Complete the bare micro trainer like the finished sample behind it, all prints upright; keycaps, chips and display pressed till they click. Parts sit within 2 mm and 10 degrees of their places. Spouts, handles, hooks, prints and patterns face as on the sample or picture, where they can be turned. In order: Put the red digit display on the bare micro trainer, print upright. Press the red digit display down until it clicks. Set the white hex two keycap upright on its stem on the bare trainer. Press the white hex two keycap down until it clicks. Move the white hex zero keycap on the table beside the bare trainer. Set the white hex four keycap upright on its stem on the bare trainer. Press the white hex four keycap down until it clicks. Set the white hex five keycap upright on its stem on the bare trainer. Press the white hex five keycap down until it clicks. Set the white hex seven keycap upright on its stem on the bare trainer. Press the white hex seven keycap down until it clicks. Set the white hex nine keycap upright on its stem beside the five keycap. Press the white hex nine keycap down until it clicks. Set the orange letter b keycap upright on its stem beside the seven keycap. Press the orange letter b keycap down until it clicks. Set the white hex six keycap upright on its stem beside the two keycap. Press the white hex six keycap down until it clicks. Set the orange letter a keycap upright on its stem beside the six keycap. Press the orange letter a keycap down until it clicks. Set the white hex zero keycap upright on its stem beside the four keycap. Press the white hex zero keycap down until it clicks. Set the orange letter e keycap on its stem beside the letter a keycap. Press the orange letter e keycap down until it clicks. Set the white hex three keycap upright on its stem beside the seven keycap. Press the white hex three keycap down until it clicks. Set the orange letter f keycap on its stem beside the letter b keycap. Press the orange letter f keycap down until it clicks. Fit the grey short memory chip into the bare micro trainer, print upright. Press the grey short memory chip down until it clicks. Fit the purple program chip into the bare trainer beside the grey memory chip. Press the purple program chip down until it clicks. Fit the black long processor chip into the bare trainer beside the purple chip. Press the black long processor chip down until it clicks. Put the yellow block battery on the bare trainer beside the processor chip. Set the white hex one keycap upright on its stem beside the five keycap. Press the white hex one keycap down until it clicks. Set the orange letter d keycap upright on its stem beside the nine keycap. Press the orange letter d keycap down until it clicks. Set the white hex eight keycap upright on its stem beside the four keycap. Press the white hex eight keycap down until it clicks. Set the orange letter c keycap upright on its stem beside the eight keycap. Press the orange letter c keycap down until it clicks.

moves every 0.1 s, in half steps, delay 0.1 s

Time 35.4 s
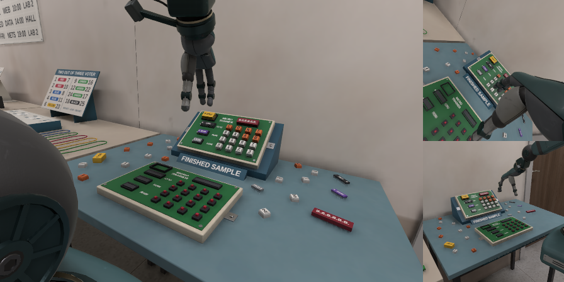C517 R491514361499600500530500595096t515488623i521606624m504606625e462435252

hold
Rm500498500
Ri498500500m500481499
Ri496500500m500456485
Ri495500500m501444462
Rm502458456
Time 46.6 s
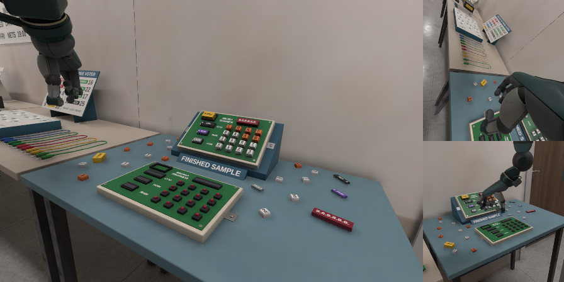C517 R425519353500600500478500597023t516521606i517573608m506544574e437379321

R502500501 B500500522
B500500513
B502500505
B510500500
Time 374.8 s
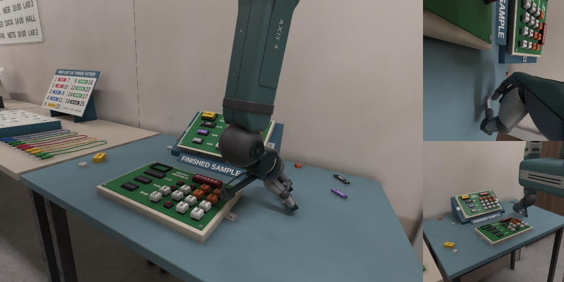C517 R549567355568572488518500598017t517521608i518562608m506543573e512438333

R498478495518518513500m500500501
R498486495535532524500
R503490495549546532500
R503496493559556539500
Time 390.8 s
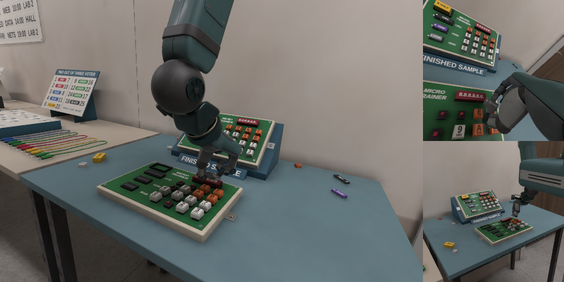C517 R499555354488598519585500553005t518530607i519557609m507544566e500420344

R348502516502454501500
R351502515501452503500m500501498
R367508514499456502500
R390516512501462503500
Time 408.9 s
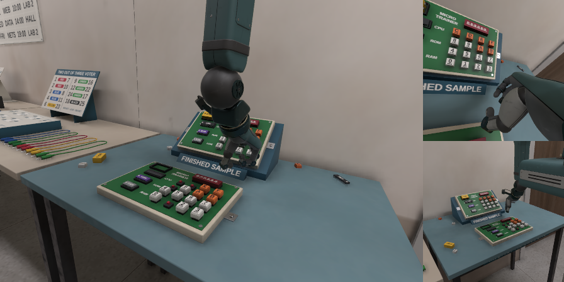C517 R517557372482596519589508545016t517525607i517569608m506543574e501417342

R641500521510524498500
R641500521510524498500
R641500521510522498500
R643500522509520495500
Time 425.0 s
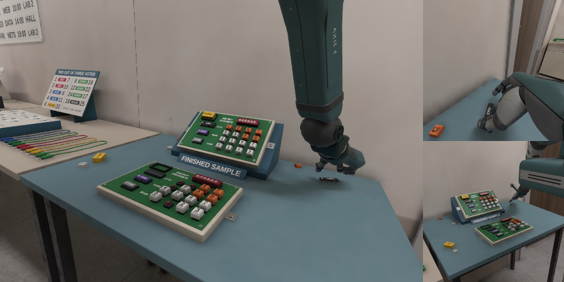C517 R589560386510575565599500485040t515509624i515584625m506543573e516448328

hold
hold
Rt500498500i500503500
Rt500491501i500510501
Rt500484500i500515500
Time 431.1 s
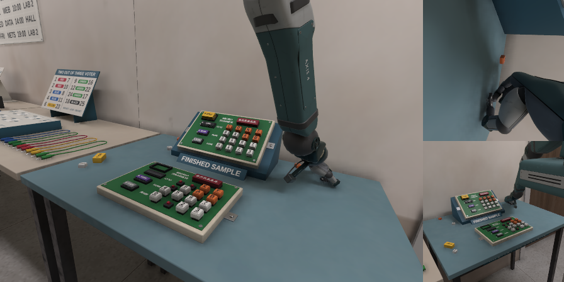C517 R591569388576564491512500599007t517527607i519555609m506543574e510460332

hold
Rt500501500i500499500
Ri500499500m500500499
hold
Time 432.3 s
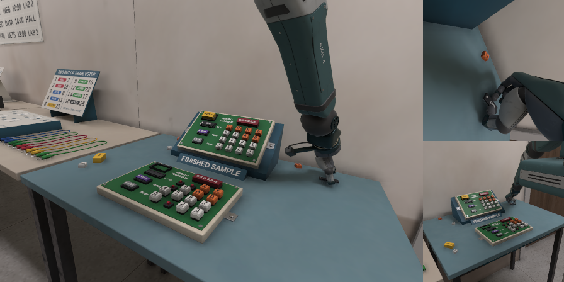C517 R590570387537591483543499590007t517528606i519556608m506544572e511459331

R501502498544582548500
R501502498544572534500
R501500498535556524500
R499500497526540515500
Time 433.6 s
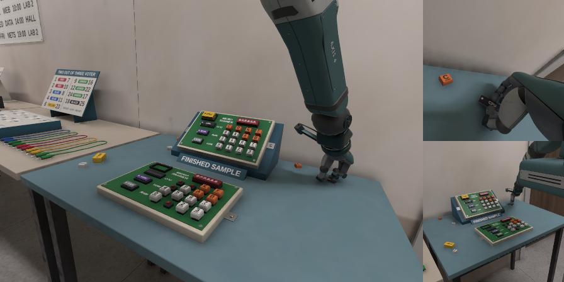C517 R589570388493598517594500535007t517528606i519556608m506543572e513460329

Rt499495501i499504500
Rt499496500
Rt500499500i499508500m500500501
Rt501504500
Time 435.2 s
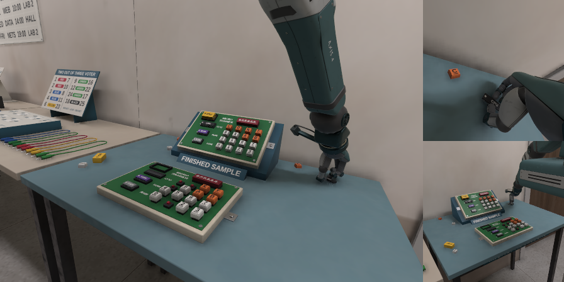C517 R587571388496600508588500547005t517532606i518561608m506543574e512460329

R500500500507510503500t500497500i500500499
Rm500500499
hold
Rt500501500i500498500
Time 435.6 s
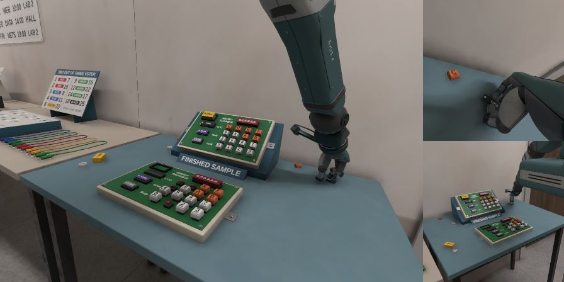C517 R587571388495599511590500543006t517531606i518560607m506543574e512459329

Rm500500499
Rt500505500i500496501m500500501
Rt500501500i500499500
Rm500501500
Rm500500498
Ri500499499
Rt500502499i500498499m500500498
hold
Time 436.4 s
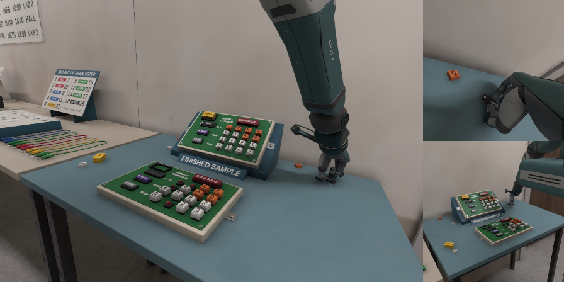C517 R587571388495599511590500543005t517532607i518559608m506544572e512459329

hold
R496484498t501504498i501496498m500500499
R487466496t501506497i501494497m500500497
R466444493500498500500
R439438484i501493497m500500497
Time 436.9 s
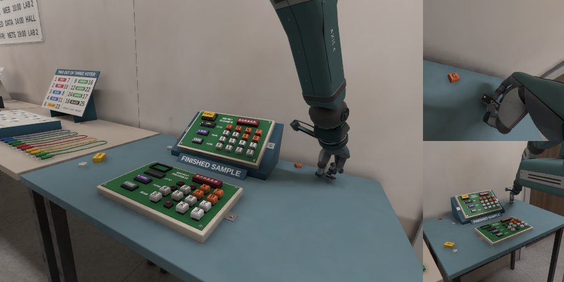C517 R585566388495599511590500543004t518532607i518559608m506544569e513454330

R406450475500496500500m500500497
R374476466501494503500m500500497
R358494463501492503500
R354500461501490503500m500500497
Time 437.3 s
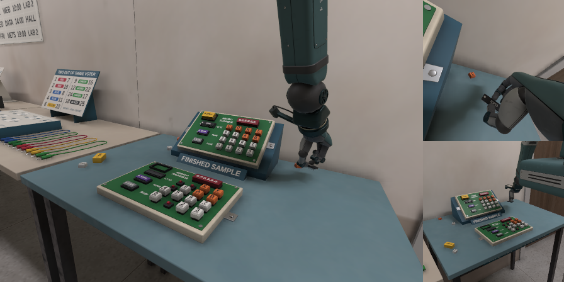C517 R565558382494599512589499546004t518532607i518559608m507544566e512431333

R354500461499490502500
R354502463501488503500
R353502465501486503500
R351502469501484503500
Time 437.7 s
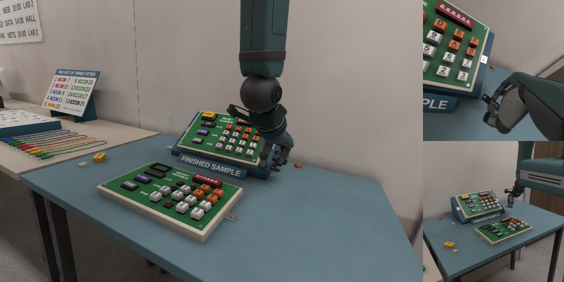C517 R540558375493599512585499552004t518532607i518559608m507544563e507420337

R352502476501482503500
R352502485501478503500
R351502497501474503500
R350500508501470503500
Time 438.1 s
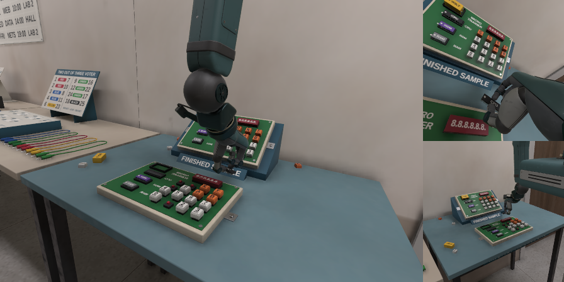C517 R507558369491599512577499564004t518532607i518559608m507544563e498418345

R350500517503466504500
R352502522503464504500
R364502524503466504500
R386504521500470504500
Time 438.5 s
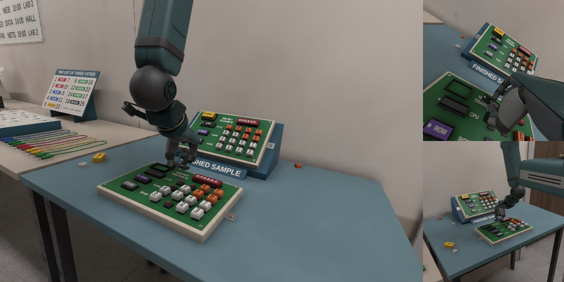C517 R478558371487599510560499580004t518532607i518559608m507544563e481420357

R423514517501480503500
R458524509501490503500
R482520505
R492508503500498500500
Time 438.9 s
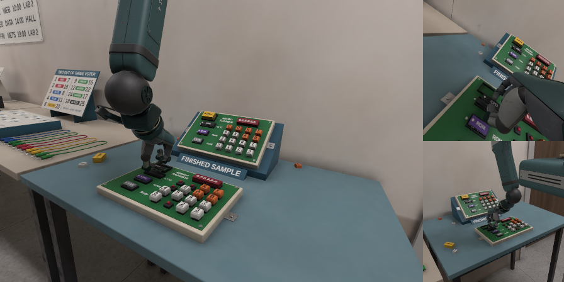C517 R465561374484598509550500587004t518532607i518559608m507544563e468424363

hold
R500500500500500500500
R500500500
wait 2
R500506500
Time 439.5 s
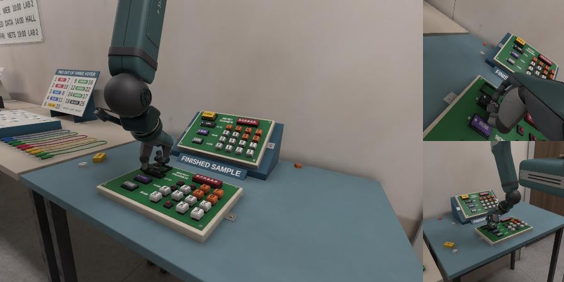C517 R464561374484598509549500587004t518532607i518559608m507544563e467425363

R500512500
R500514500
R501510498
R501506498
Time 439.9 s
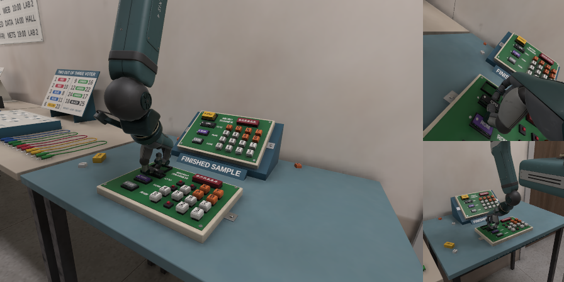C517 R464563374484598509549500587004t518532607i518559608m507544563e467427363

R500506500
R502504501
R504502502
hold
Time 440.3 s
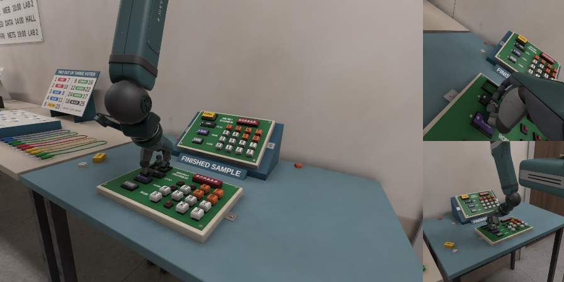C517 R464564374484598509549500587004t518532607i518559608m507544563e468428363

hold
R500500500t500503499i501496498m500501500
R498498499t500501500i500499500m500500501
R498494499t500498500i500502500m500499500
R498488499t500495500i499505500m500499500
R500478500t499493499i499508499m500500502
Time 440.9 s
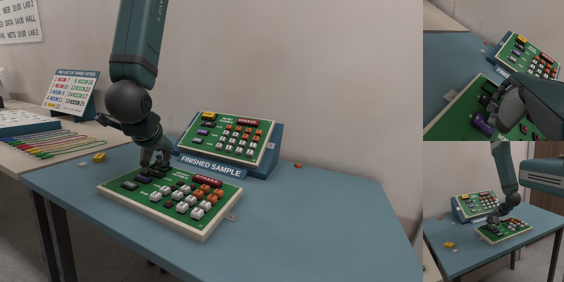C517 R464564374484598509549500587005t518532607i518559608m507544564e468427363

R498474499t499496500m500500506
R495484491490500502500t500499500i500503500m500501507
R489496481482498505500t500501500m500500506
R486504478480498506500m500500505
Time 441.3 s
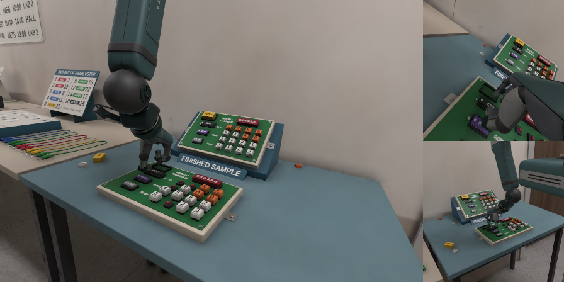C517 R464560373484598507549502587014t517526607i517567608m507544568e467422363

R488506479480498506500m500500504
R493508486
R498512495
R500520500
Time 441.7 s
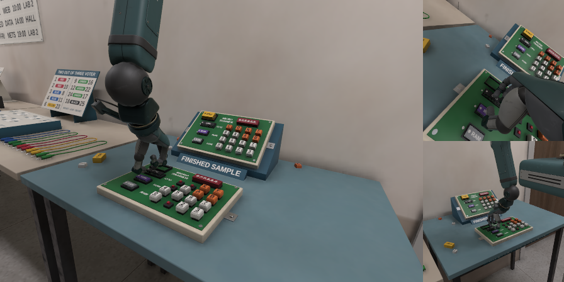C517 R461561369480598494548515587013t517527607i518567608m507544574e466419362

R500524500
R499526497
R497528496497500501500i499502502
R495526496i499503504
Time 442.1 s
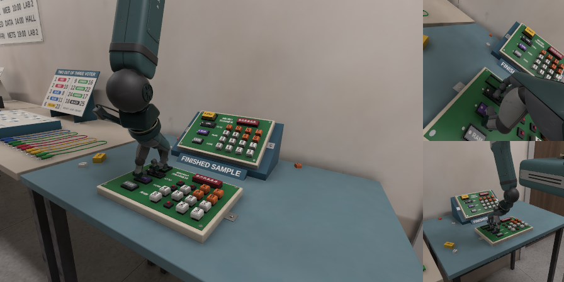C517 R462564369481598496548513587012t517527607i518564604m507544574e466423363

Ri498505506
Ri498505507
Ri498506508
Ri498507509
Ri498508510
R495522493t499493501i496517509
R495506493t497485506i495530512
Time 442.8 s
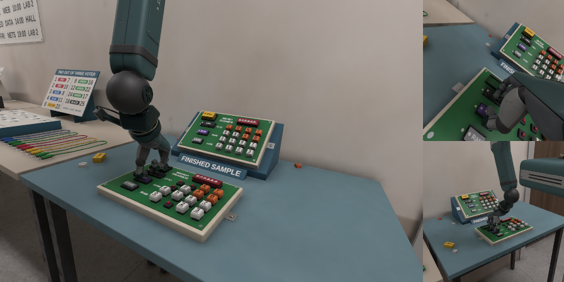C517 R462564370481598497548512587011t517527606i518562604m507544574e467423363

R495490493t497483507i495534512
R498482499t497488505i495533509
R497482505497498501500t498496502i496532504
R479490521498490499500i497524500
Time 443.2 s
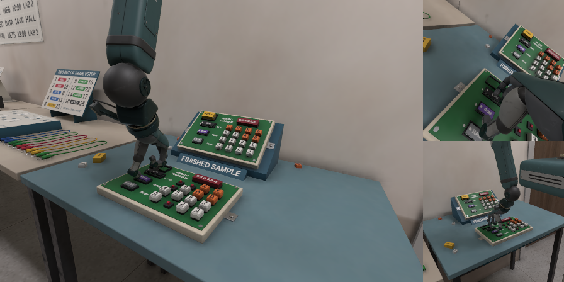C517 R461560368481598495548514587036t515511613i515580614m507544574e466419362

R452494535501480498500t500501500i501496499
R423498554504468495500t502501500i502484499
R404500571505460494500i502483499
R390500582508456493500
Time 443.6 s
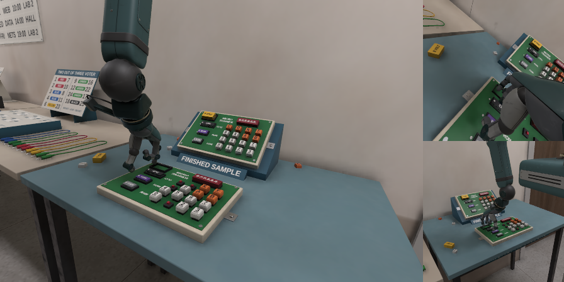C517 R453559375483598494536512592043t514511613i514592615m507544574e458417364

R382498585510456494500
R379498586510458494500
R380500584510462494500i500499500
R393500575509468495500
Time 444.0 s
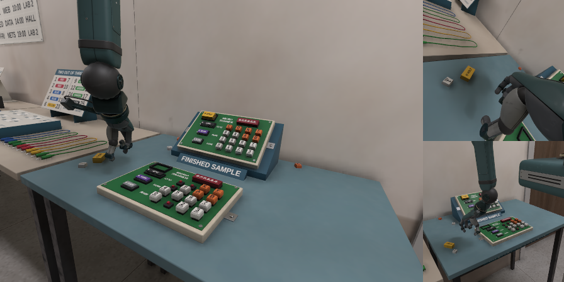C517 R431559392490599495507506600038t515511613i515584614m507544574e439417364

R411502561509474495500
R441510540505484498500
R468518520504492500500
R488514506
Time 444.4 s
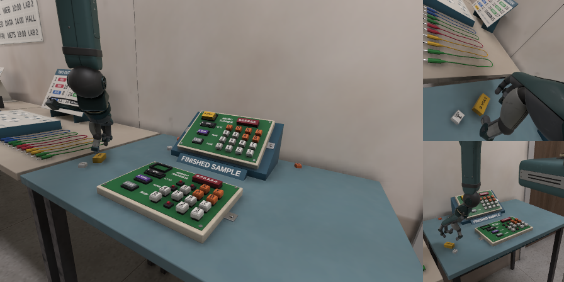C517 R414560405494600498488501599038t515511613i515583614m507544574e427420364

hold
hold
hold
hold
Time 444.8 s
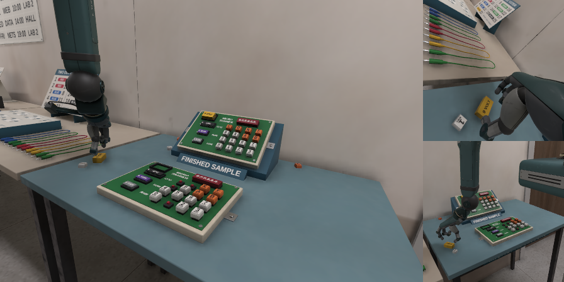C517 R412562406494600500487500599038t515511613i515583614m507544574e426422364

R500508500
R497514501
R497524501
R497530501
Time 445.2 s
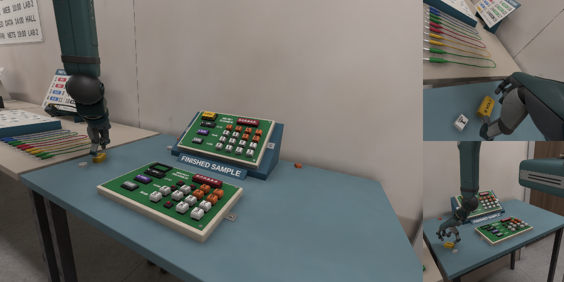C517 R412564406493600499487500599038t515511613i515583614m507544574e426424364

R498528499
R498520499500498500500
R500510500
hold
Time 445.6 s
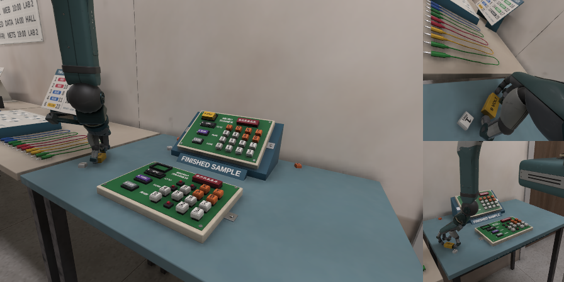C517 R411569406494600499486500599038t515511613i515583614m507544574e426429365

R502500501500500500500
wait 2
Rt500504495i501495493
Rt500505494i501495494
R498500499i501495495
Rt501503497i501496499
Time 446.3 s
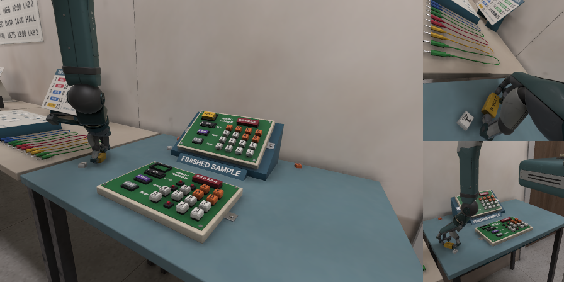C517 R411569406494600499486500599032t515514609i516578609m507544574e426430365

Rt501504499i500496500
Rt501505499i500495500
Rt500501500i500499500
Ri500499499m500500498
